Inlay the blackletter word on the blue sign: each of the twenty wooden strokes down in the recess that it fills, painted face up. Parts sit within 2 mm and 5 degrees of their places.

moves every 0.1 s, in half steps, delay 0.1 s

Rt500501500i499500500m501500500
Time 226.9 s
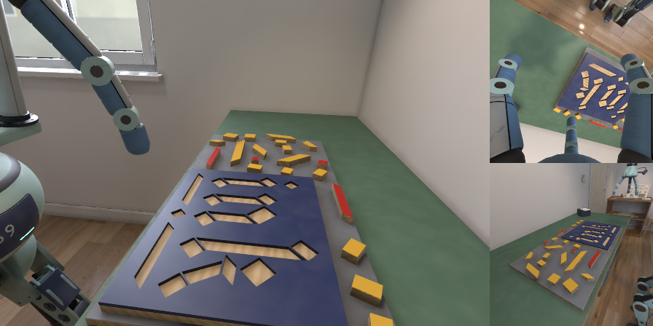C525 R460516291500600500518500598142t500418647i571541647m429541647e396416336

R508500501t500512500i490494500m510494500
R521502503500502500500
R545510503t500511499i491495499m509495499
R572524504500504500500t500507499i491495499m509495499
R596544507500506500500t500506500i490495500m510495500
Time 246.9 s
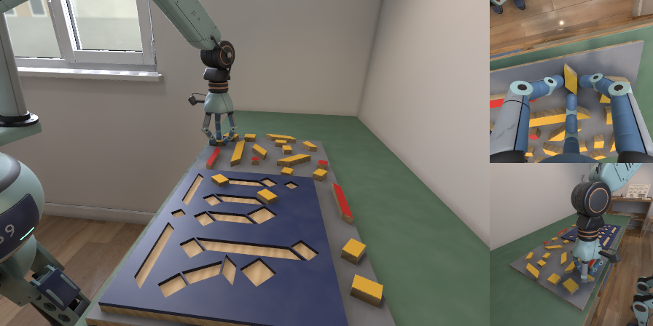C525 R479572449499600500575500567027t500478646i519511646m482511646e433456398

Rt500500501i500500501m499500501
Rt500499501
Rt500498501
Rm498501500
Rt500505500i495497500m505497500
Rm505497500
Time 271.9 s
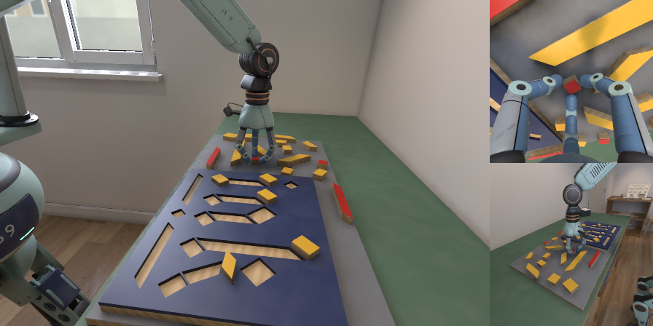C525 R507572415500600501587500550030t500477647i520511646m480511647e445459380

hold
hold
Rt500506500i496498500m505497500
hold
Rt500506500i496497500m506497500
Rt500501499i496497500m502499499
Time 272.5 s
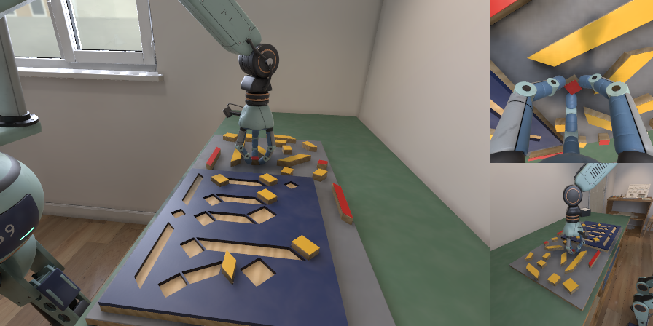C525 R507572415500600501587500550022t500482647i517510647m483510648e445459380

Rt500504498i496498498m505497497
Rt500505497i495497497m507496496
R500498500t500505498
R499488498i496499498m506496497
R497474497500502500500
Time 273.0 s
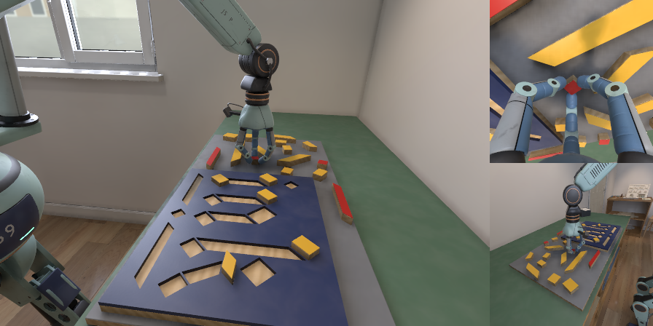C525 R507572415500600501587500550020t500483646i516508646m484510647e445459380

R490462482500508500500
R480456464500514500500
R464468439503524500500
R451486418504532502500
R444496401504538502500
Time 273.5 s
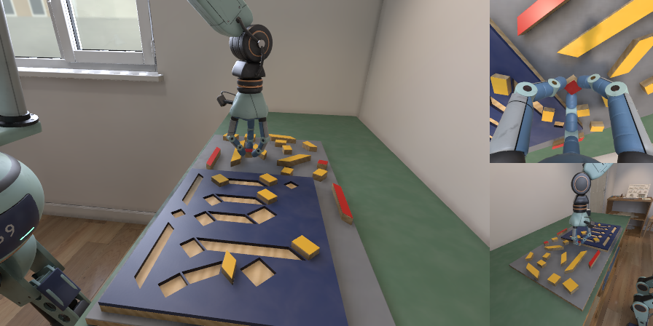C525 R499563403501600503594499533020t500483646i516509646m484509647e438445372

R439498392507542502500t500503499i495500498
R437498393507542502500
R436500392505542503500
R437500393504542505500
R437500393504542505500
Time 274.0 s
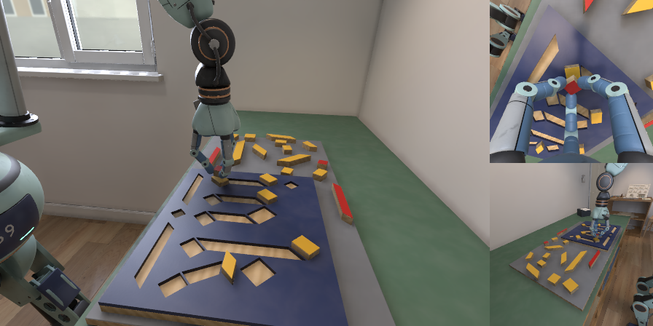C525 R484563376501600508600499498020t500483646i516509646m484509647e431434358

R441500398504540505500
R447502408504536505500
R460508432503528503500
R472516453503520503500
R488516476
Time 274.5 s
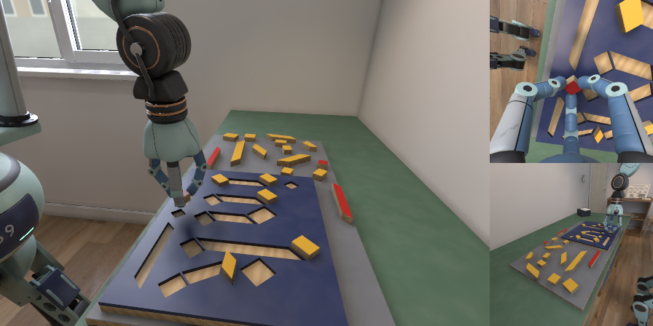C525 R470564353502599512594503465020t500483646i516510646m483509647e423428346

R496514493498502501500
hold
hold
R500500500
hold
R500502500500502500500
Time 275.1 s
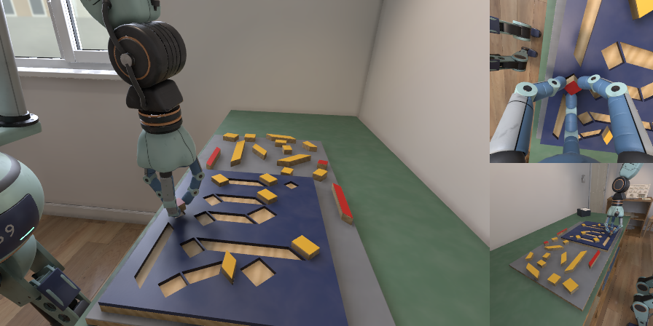C525 R469566351501599512593503463020t500483646i516510646m483509647e424429344

R500504500501510504500
R499506498502516506500
R502506499501514504500
R500504500503510503500
R500504500501506502500
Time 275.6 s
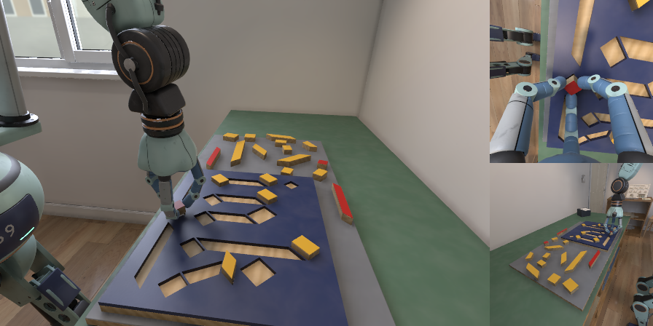C525 R469568350499599513589507454020t500483646i516510646m483509647e426430344

R499504498
R499504498
R499504496498500501500
R499502498493500501500
R500502503487500500500
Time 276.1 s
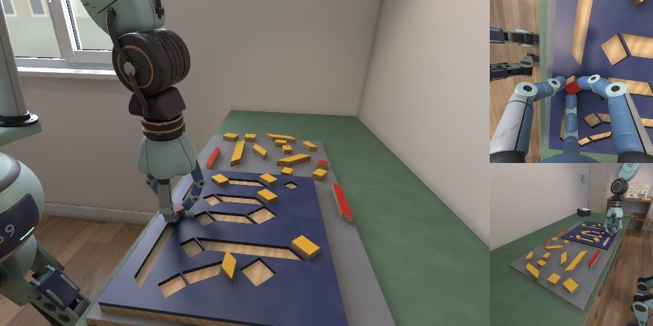C525 R469569350499599512588507452020t500483647i516510646m483509647e427431343

R500506506486500502500
R502506506486500502500
R501504504
Ri497499499
hold
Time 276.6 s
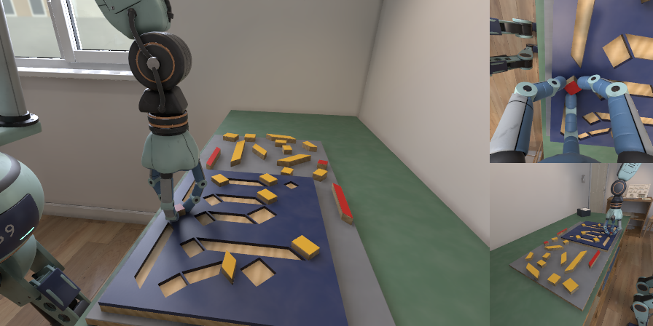C525 R469569351498600502588503452020t500483646i516510646m483509647e427431347

hold
Rt500502500i498500500m503498499
Rt500501500i499500500m500500501
Rt500498500i502501500m498501500
Rt500496499i504502499m496502500
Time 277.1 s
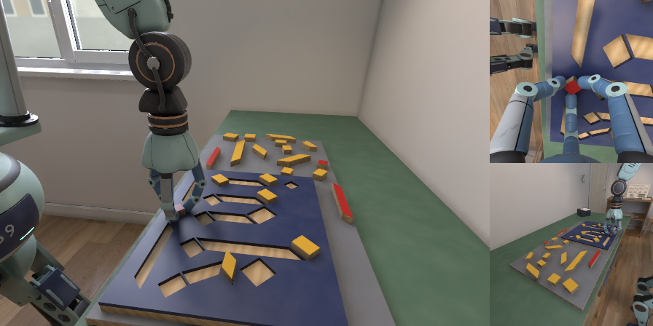C525 R469569351498600502588503452021t500482647i516510646m483509647e427431347

Rt500495500m495503500
Rt500496500i503502500
Rt500498500i501500500m495503501
hold
Ri499500500m495503501
hold
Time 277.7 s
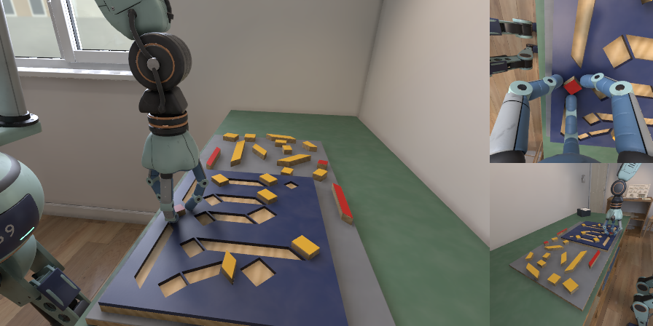C525 R469569351498600502588503452030t500477647i520512646m480512646e427431347

R500496500m496502502
R500486500m496502502
R502478511500498500500t500499500i501500500m500500501
R505476530500494500500i501500501m502499499
R508482556500492500500i502500501m503499499
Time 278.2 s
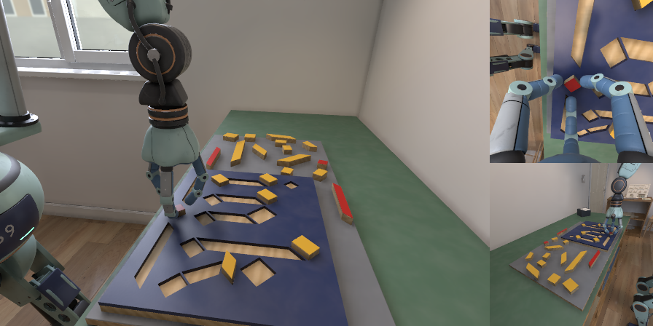C525 R469566352498600502588503453033t500477647i519512646m476514648e425430347

R512492582500488500500t500499500
R516498602499484498500
R517500612500482500500m501499500
R518500619502482499500
R518500622502482499500
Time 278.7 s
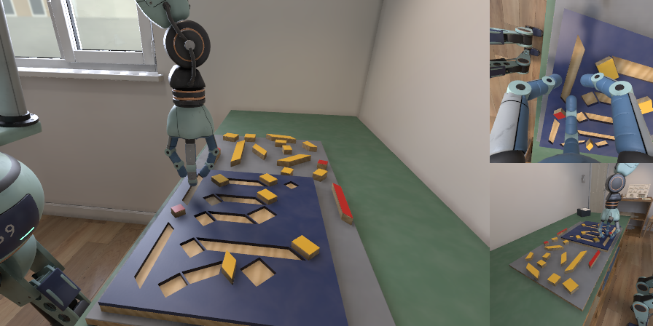C525 R474564381498600500594502467033t500476647i521512646m479512647e427432361

R518500619502482499500
R518500616502482499500
R516504610502484499500
R515510598502486499500
R511514577502488499500
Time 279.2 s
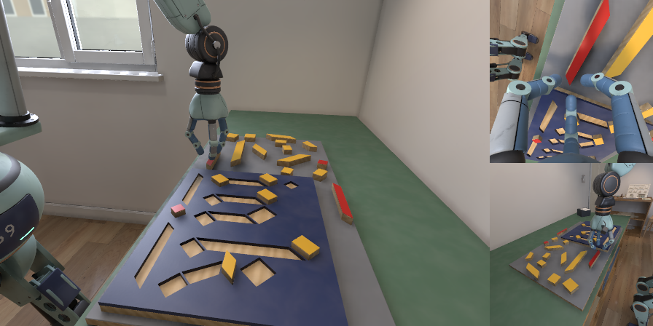C525 R478565412499600500598501482032t500476647i521512646m479512647e430439377

R508516549502492499500
R505510525502496499500
R502504511502498499500
hold
hold
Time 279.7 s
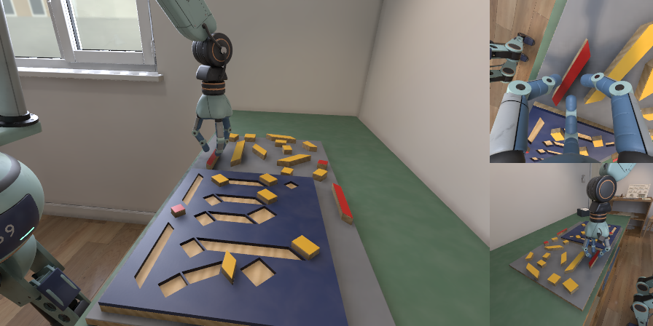C525 R479568420500600500599500487032t500476647i521512647m479512647e432443382

R500500497
hold
hold
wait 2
R500508497
R500514497
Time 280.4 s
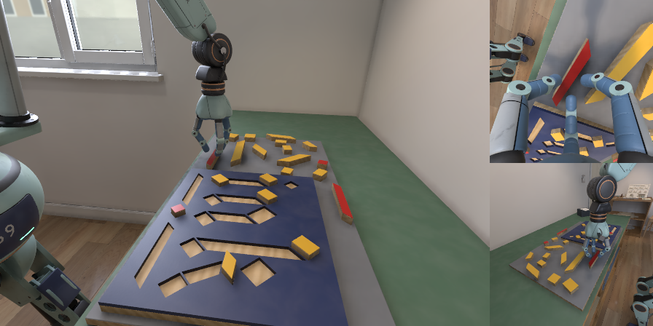C525 R479568419500600500599500487032t500476647i521512647m479512647e432443381

R500518500
R501518502
R501512502
R500508500
hold
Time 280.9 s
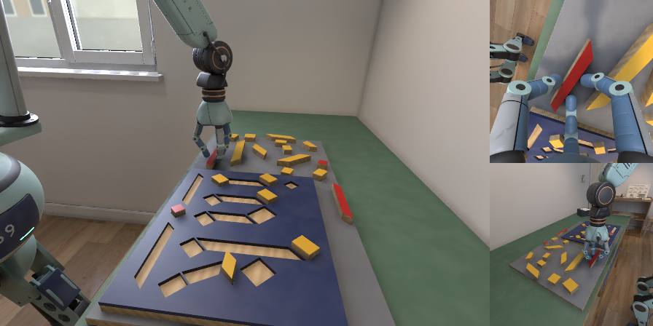C525 R479572419500600500599500487032t500476647i521512646m479512647e433445382

R499502498498500501500
R500500500
hold
Rt500505500i496498500m505498500
hold
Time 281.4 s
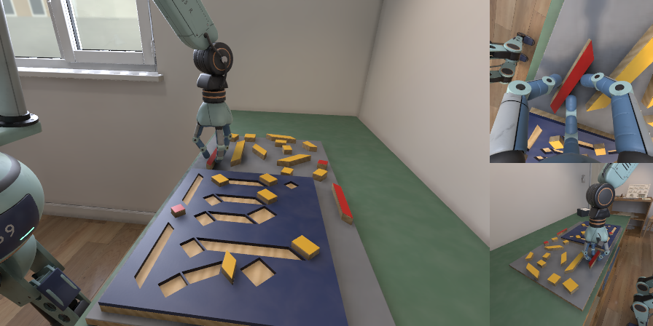C525 R479572419499600500599501487032t500476647i521512647m479512647e434445383

Rt500505500i496497500m505497500
Rt500505500i496497500m505497500
Rt500500499i496497500m505497500
Ri500499500m505497500
Rt500499499i501500499m506496499
